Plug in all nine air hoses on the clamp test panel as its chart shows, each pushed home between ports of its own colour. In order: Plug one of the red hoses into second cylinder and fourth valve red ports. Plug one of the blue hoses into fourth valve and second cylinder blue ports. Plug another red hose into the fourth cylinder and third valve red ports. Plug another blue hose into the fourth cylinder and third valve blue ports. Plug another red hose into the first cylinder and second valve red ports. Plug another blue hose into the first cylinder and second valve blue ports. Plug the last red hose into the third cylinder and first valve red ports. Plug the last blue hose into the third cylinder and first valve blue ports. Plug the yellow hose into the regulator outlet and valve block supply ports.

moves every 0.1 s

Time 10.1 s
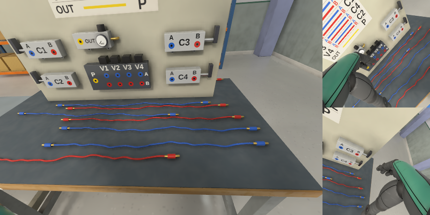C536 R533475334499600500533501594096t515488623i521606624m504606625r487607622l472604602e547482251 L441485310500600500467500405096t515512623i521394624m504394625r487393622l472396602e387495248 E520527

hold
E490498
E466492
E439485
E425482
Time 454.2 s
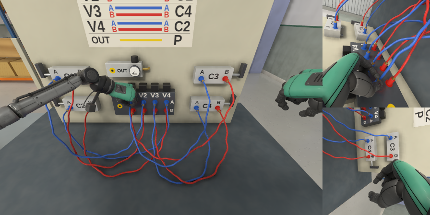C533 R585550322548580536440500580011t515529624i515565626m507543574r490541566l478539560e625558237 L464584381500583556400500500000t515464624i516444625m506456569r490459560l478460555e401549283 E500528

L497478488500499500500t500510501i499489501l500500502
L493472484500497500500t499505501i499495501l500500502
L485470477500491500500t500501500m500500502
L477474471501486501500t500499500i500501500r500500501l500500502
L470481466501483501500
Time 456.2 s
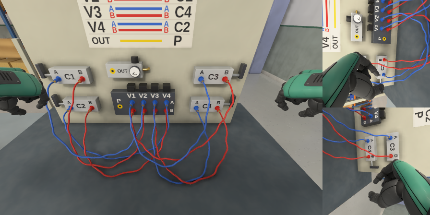C532 R585550323548580536440500580011t515529624i515565626m507543574r490541566l478539560e625558238 L415550322452579537440500420010t515471624i515435626m506457574r490460566l479461559e371536226 E500528

L500500500
hold
hold
B499498501
B498496502
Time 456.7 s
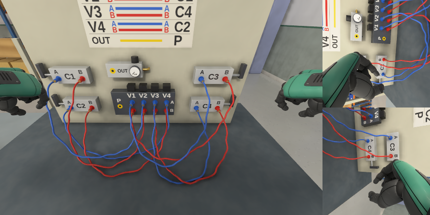C533 R585550323548580536440500580011t515529624i515565626m507543574r490541566l478539560e625558237 L415550322452580536440500420010t515471624i515435626m506457574r490460566l479461559e371536226 E500528

B498493503
B497490504
B495486506
B494483508
B493480509
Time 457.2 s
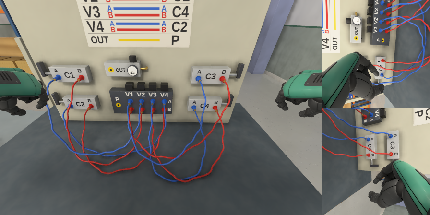C532 R585550323548580536440500580011t515529624i515565626m507543574r490541566l478539560e624558237 L415550322452580536440500420010t515471624i515435626m506457574r490460566l479461559e370536227 E500528

B492478510
B491475511
B490472512
B489469514
B488467515
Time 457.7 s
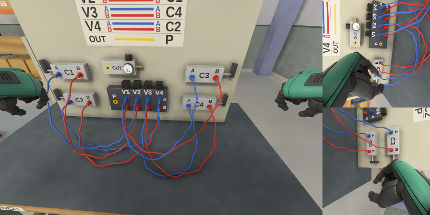C533 R585550323548580536440500580011t515529624i515565626m507543574r490541566l478539560e623558237 L415550322452580536440500420010t515471624i515435626m506457574r490460566l479461559e369536227 E500528

B487465516
B486462517
B486460518
B485458519
B485456520
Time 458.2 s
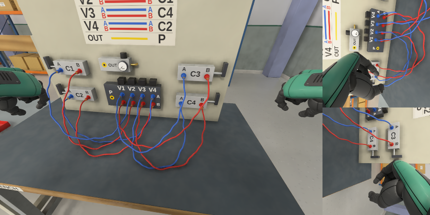C533 R585550323548580536440500580011t515529624i515565626m507543574r490541566l478539560e623558237 L415550322452580536440500420010t515471624i515435626m506457574r490460566l479461559e369536228 E500528

B484454520
B484453521
B483452522
B483450522
B482449523
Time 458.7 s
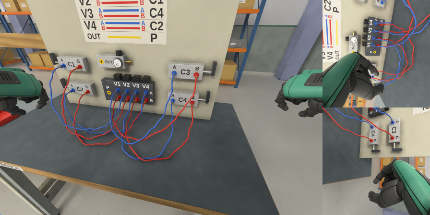C532 R585550323548580536440500580011t515529624i515565626m507543574r490541566l478539560e622558238 L415550322452580536440500420010t515471624i515435626m506457574r490460566l479461559e369536228 E500528

B482448523
B481448523
B482447524
B482446524
B481446524
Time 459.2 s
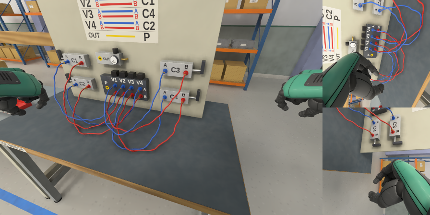C532 R585550323548580536440500580011t515529624i515565626m507543574r490541566l478539560e625558238 L415550322452580536440500420010t515471624i515435626m506457574r490460566l479461559e371536226 E500528

B481447524
B482447524
B482447523
B482448523
B482449523
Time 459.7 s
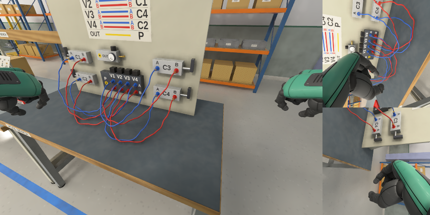C532 R585550323548580536440500580011t515529624i515565626m507543574r490541566l478539560e625558238 L415550322452580536440500420010t515471624i515435626m506457574r490460566l479461559e371536226 E500528

B482450523
B483451522
B483452521
B484453521
B484455520
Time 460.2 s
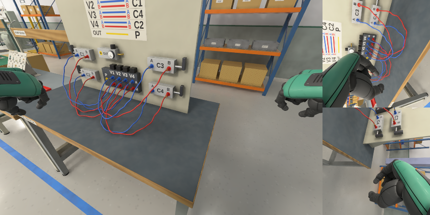C532 R585550323548580536440500580011t515529624i515565626m507543574r490541566l478539560e625558238 L415550322452580536440500420010t515471624i515435626m506457574r490460566l479461559e371536226 E500528

B485457519
B485459518
B487461518
B487463517
B488466516
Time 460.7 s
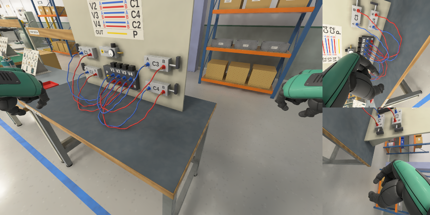C532 R585550323548580536440500580011t515529624i515565626m507543574r490541566l478539560e625558238 L415550322452580536440500420010t515471624i515435626m506457574r490460566l479461559e371536226 E500528

B488468514
B490471513
B491473512
B492476511
B492479509
